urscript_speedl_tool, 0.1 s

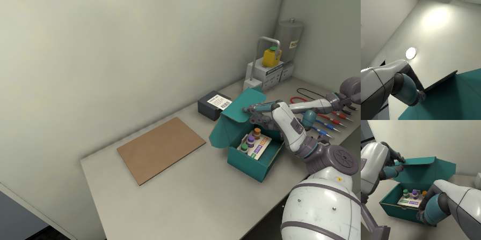R 343 534 471, -41 79 -46, -74 0 67, 0, tips 22 48 152, 25 66 155, 8 55 79. L 186 411 472, -70 32 63, 24 95 -22, 0, tips 22 -46 153, 25 -67 156, 9 -56 79. Base. Camera 1471, -5 67 74, 100 8 0

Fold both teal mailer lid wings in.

speedl(in_tool([0.000, 0.000, 0.000, 0.00, 0.00, 0.00]), a=5) # right
rq_move(254) # right
set_thumb([0.000, 0.000, 0.000]) # right
set_index([0.000, 0.000, 0.000]) # right
set_middle([0.000, 0.000, 0.000]) # right
speedl(in_tool([0.012, -0.040, -0.051, -0.26, 0.03, -0.02]), a=5) # left
rq_move(255) # left
set_thumb([0.000, 0.000, 0.000]) # left
set_index([0.000, 0.000, 0.000]) # left
set_middle([0.000, 0.000, 0.000]) # left
set_base([0.000, 0.000, 0.00])
